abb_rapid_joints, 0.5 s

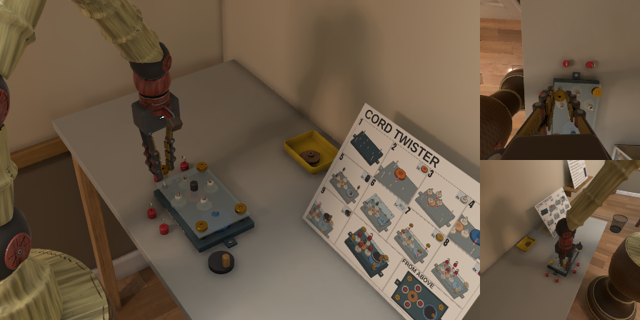R joints -38 11 36 98 0 34 -60, 436 314 103, 1 0 -100, 99 14 1, 24. Torso joints 247. Base. Camera 42 -740 1034, 38 67 -64, 87 -50 -1
MoveAbsJ [-37.7,11.1,36.1,97.9,-0.1,34.3,-60.3], vmax, fine, tool0;
g_MoveTo 24.1;
Set_torso [247.0];
Set_base [0.0,0.0,0.0];

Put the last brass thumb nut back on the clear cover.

MoveAbsJ [-37.7,11.7,36.7,97.8,0.2,32.9,-81.9], vmax, fine, tool0;
g_MoveTo 0.1;
Set_base [0.1,0.1,0.0];
